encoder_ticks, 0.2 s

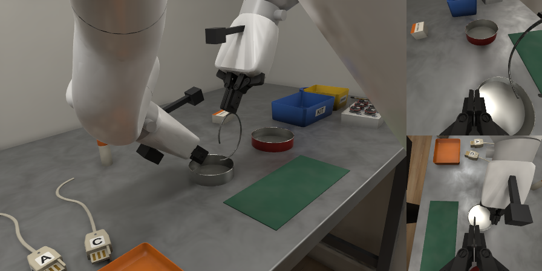R joints -38 8 55 119 29 48 -88, 541 -113 155, 5 50 -86, 100 -8 1, 2. L joints 16 45 13 85 53 49 -115, 612 -79 37, -11 -74 -66, -98 21 -7, 2. Camera 198 350 311, 63 -69 -37, -75 -66 -5
1617,2142,2671,3405,2378,2593,1051,2,2229,2564,2194,3012,2647,2609,739,2

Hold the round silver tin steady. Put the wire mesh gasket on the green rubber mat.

1617,2142,2671,3405,2378,2593,1051,0,2229,2564,2194,3012,2647,2609,739,0
